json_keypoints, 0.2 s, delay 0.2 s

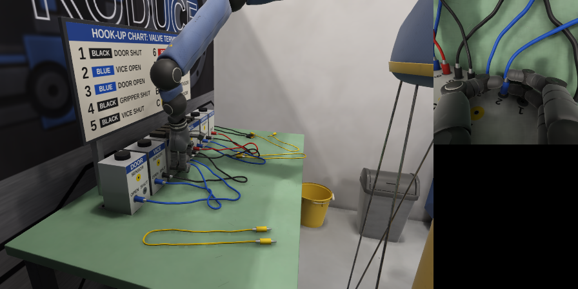R 760 -315 883, -6 -34 -94, 24 91 -34, 6, tips 0 -16 158, 15 11 159, -15 14 160. Base. Camera 673 595 1287, -3 -94 -33, -100 3 0
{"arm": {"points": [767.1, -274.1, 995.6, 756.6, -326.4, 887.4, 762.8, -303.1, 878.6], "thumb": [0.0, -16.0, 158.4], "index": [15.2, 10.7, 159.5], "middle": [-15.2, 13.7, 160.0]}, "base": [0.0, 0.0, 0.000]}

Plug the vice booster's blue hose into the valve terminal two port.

{"arm": {"points": [779.7, -279.0, 995.8, 769.9, -328.8, 886.6, 774.7, -310.7, 879.7], "thumb": [0.0, 5.7, 143.5], "index": [15.2, -7.4, 148.6], "middle": [-15.2, -5.2, 149.1]}}
